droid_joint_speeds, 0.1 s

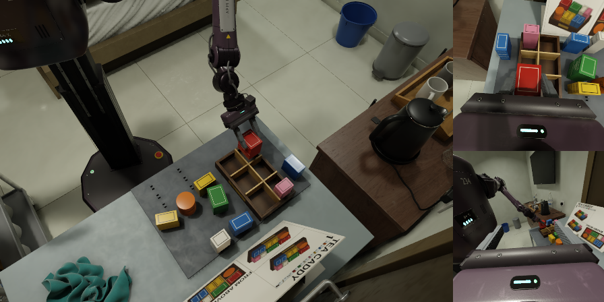R joints 37 96 -55 136 -3 52 -104, 319 -97 477, -8 99 -7, 99 8 -11, 110. L joints 67 103 -126 111 11 -23 -84, 362 525 142, 64 24 -73, 35 -94 0, 50. Torso joints 896. Base. Camera 845 272 1015, -46 16 -87, 29 96 2

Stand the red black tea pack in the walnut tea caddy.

[0.00, -0.01, 0.01, -0.01, -0.01, -0.01, 0.00, 0.00, -0.05, -0.16, -0.09, -0.13, 0.14, 0.00, 0.05, 0.58, 0.000, 0.000, 0.000, 0.00]
